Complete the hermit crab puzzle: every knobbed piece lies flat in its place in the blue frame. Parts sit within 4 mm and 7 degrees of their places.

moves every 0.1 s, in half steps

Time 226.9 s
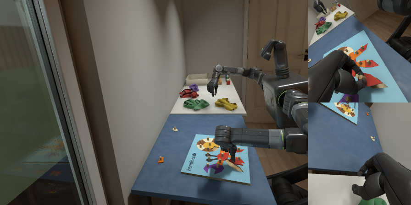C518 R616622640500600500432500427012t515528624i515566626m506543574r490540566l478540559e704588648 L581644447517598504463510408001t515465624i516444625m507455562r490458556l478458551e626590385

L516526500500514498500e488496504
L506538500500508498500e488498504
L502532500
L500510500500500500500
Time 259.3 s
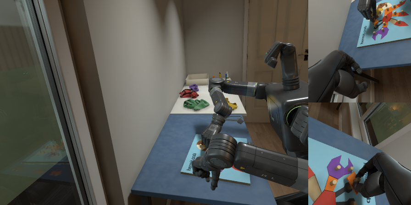C518 R561642461487599501431492428001t515535624i516556626m506545563r490543556l478541551e595581556 L536622385500600500519500402012t515473624i516434625m507456574r490460566l478461560e606588332

R596508478500486504500e494512492
R576510484500488502500e492512488
R550508489500492502500
R530518495
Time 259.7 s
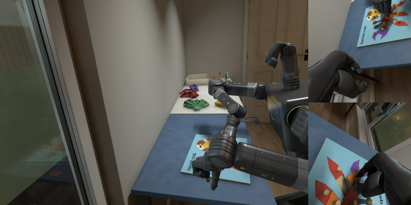C518 R577644457484599500437490423001t515535624i516556626m506545563r490543556l478541551e594584555 L536623385500600500519500402012t515473624i516434625m507456574r490460566l478461560e606588332

R516534498500498500500
R508536500
hold
hold
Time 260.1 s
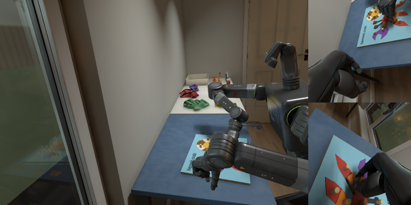C518 R579650457484599500438490422001t515535624i516556626m506545563r490543556l478541551e593589554 L536623385500600500519500402012t515473624i516434625m507456574r490460566l478461560e606588332

hold
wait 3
R500500502
hold
hold
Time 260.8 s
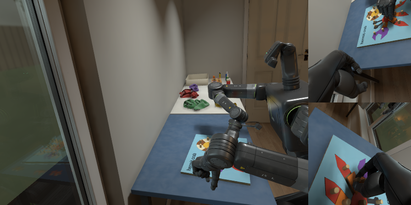C518 R579650457484599500438490422001t515535624i516556626m506545563r490543556l478541551e593589554 L536623385500600500519500402012t515473624i516434625m507456574r490460566l478461560e606588332

hold
R502502502494498506500
R504508502490494510500
R506510504
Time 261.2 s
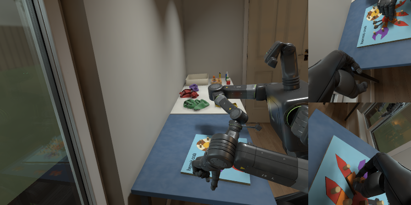C518 R579651457480598495441484421001t515535624i516556626m506545563r490543556l478541551e595593557 L536622385500600500519500402012t515473624i516434625m507456574r490460566l478461560e606588332

R504508502
R504504500
R506502500
R504502500498500492500
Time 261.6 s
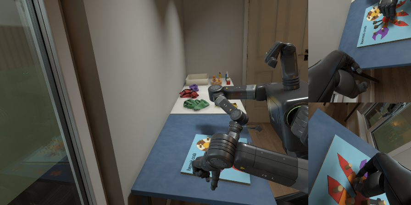C518 R580652457481598495441484421001t515535624i516556626m506545563r490543556l478541551e595594557 L536623385500600500519500402012t515473624i516434625m507456574r490460566l478461560e606588332

R498502502498500482500
R494504502499500476500e498474500
R494504502498500478500
R496502502498500486500
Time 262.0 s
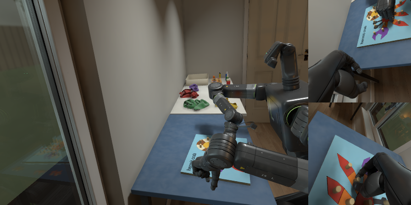C518 R579654457496600493439493421001t515535624i516556626m506545563r490543556l478541551e595590557 L536623385500600500519500402012t515473624i516434625m507456574r490460566l478461560e606588332

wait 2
R502500500t502511497i502489496
Rt501504499i501496499
Rt500499500i500501500
Rt500499500i500501500
R502496502t500498500i499502500
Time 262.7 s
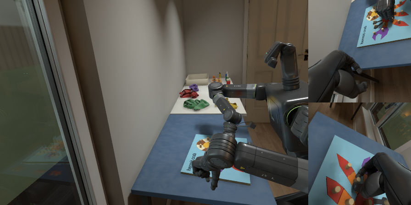C518 R579654457497600493439493421004t515533624i516558626m506545563r490543556l478541551e595590557 L536623385500600500519500402012t515473624i516434625m507456574r490460566l478461560e606588332

R502492502t500497500i499502500
R502482500t500494500i499507499m500500502r500499501l500499501
R504474502t500494500i499508499m500501504r500499502
R504464512t500497500i500506500m500499505r500498506l501498505
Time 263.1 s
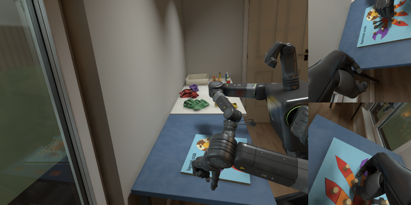C518 R579650457497600493439493421013t515527624i515565625m506546566r490542557l478540552e595588557 L536623385500600500519500402012t515473624i516434625m507456574r490460566l478461560e606588332

R503458526i500502500m500498507r500499504l501499504
R507464554502502500500t500501500r500499507
R510474584m500501503r500499505l500500502e557464569
R512484606502502500500m500500502r500499503e578468588
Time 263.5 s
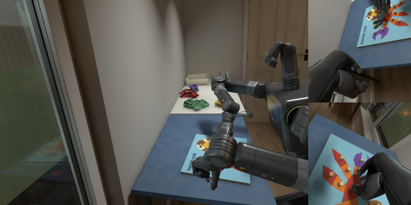C518 R580643471497600494438494422012t515528624i515566625m507544571r490540565l478539556e602581567 L536622385500600500519500402012t515473624i516434625m507456574r490460566l478461560e606588332

R511488620m500500502r500500502l500500502
R513492624502502498500r500500501
R513490624502502498500m500500502l501500502
R513480622502502498500
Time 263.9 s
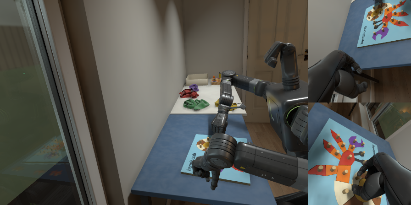C518 R583641497498600495436495423012t515528624i515566625m507544574r490540566l479539558e627577587 L536622385500600500519500402012t515473624i516434625m507456574r490460566l478461560e606588332

R511470622502502498500e629492553
R511466622504502498500l500500501e627502543
R511468626e623518531
R513470624502502498500e614528520
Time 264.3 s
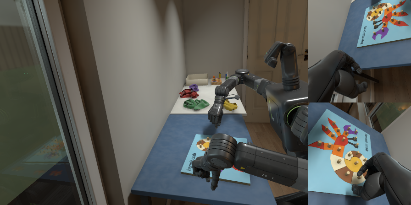C518 R585635523498600496435496424012t515528624i515566625m507544574r490540566l479539560e654579596 L536622385500600500519500402012t515473624i516434625m507456574r490460566l478461560e606588332

R513468626e600526510
R513472624504502498500
R509472624
R509474626504502498500
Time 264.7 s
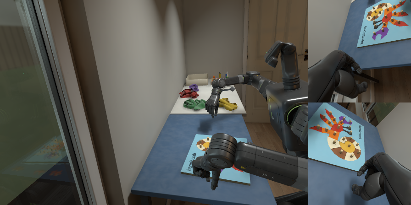C518 R588629549498600497434497425012t515528624i515566625m507544574r490540566l479539560e674585597 L536622385500600500519500402012t515473624i516434625m507456574r490460566l478461560e606588332

R511476626504502498500
R511476626504502498500
R511478622504502498500
R510480610
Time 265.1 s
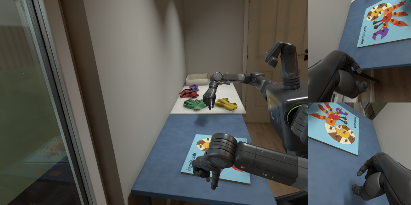C518 R591624576499600499433498426012t515528624i515566625m507544574r490540566l479539560e681588596 L536622385500600500519500402012t515473624i516434625m507456574r490460566l478461560e606588332

R508484594
R507488566502502498500
R503492538
R502494518
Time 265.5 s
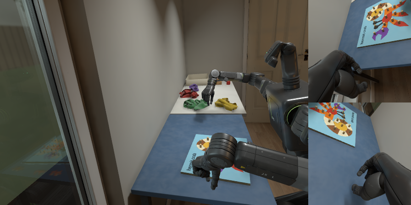C518 R592622588499600499432499427012t515528624i515566625m507544574r490540566l479539560e681587596 L536622386500600500519500402012t515473624i516434625m507456574r490460566l478461560e606588332

R500496504502500498500
R500498500
hold
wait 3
R500500498
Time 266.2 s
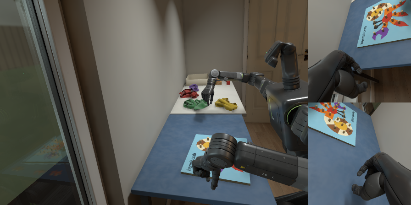C518 R592622588500600500432500427012t515528624i515566625m507544574r490540566l479539560e680587596 L536622386500600500519500402012t515473624i516434625m507456574r490460566l478461560e606588332

hold
hold
hold
hold
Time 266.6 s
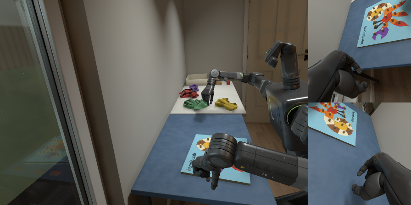C518 R592622588500600500432500427012t515528624i515566625m507544574r490540566l479539560e680587596 L536622386500600500519500402012t515473624i516434625m507456574r490460566l478461560e606588332

hold
hold
hold
hold
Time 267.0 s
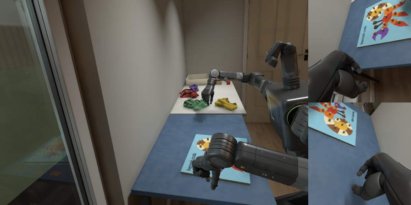C518 R592622588500600500432500427012t515528624i515566625m507544574r490540566l479539560e680587596 L536622386500600500519500402012t515473624i516434625m507456574r490460566l478461560e606588332

done
